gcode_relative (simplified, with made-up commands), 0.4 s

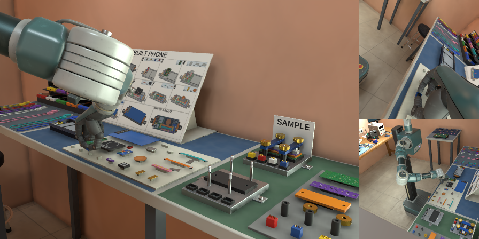R 440 -102 18, 0 -1 -100, 0 100 -1, 2, tips 18 34 107, 19 57 108, 7 44 70, -10 40 62, -21 39 56. Base. Camera -48 -876 332, 72 65 -25, 68 -74 1

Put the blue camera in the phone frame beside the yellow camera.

G91 G1 X0.0 Y-0.2 Z15.3 A0.0 B0.0 C0.0 S0.0
M100 (middle) 0.0 0.1 -3.2
M100 (ring) 0.1 0.4 -2.5
M100 (little) -0.3 0.7 -2.1
